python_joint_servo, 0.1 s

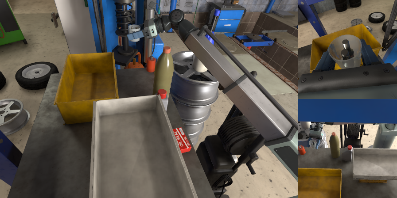R joints 60 113 227 247 51 -64 130, 695 -822 346, 92 -20 -35, -22 -98 0, 57. Camera 788 -35 679, -18 -70 -69, -98 20 5
arm.servo_j([1.051, 1.974, 0.227, 0.247, 0.886, -1.110, 2.277])
arm.gripper.move(0.057)

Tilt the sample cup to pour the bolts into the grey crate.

arm.servo_j([1.036, 2.011, 0.229, 0.248, 0.944, -1.209, 2.245])
arm.gripper.move(0.050)
